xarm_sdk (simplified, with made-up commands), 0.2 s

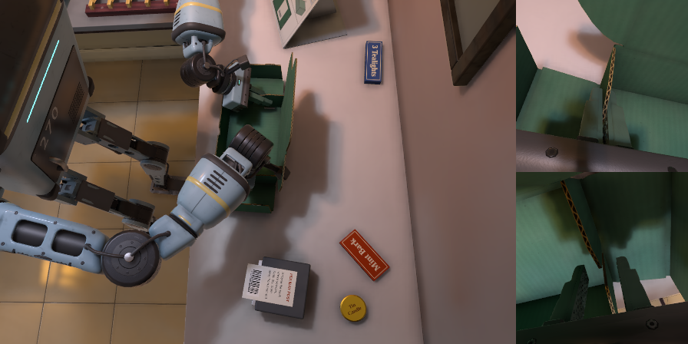R 485 -23 51, -20 -2 -98, 6 -100 1, 33. L 505 199 43, 75 7 -66, 10 -99 0, 2. Base. Camera 660 -291 1005, -14 28 -95, 98 19 -9
right.set_servo_cartesian([484.8, -22.8, 51.0, 179.4, 11.5, 3.2])
right.set_gripper_position(251)
left.set_servo_cartesian([504.9, 198.5, 43.3, 179.7, -49.0, 6.1])
left.set_gripper_position(18)
base.move(0.0, 0.0, 0.0)

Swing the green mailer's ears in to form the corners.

right.set_servo_cartesian([491.1, -26.8, 101.8, 180.2, 10.1, 4.4])
right.set_gripper_position(271)
left.set_servo_cartesian([504.2, 199.6, 36.0, 179.9, -48.9, 6.0])
left.set_gripper_position(24)
